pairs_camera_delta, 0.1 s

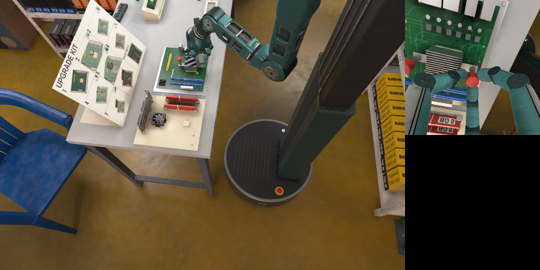R -4 -317 1140, 9 41 91, 90 35 -25, 18, tips 0 -17 151, 15 9 151, -15 9 152. Base. Camera 968, -9 -41 -91

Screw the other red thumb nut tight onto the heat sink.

position x=+1 y=+0 z=+0 rotation rx=-2.0 ry=-8.3 rz=-19.6 grip=-2 thumb thumb_x=+0 thumb_y=+0 thumb_z=+0 index index_x=+0 index_y=-1 index_z=+0 middle middle_x=+2 middle_y=-1 middle_z=-1 | base forward=+0 left=+0 turn_left=+0.0
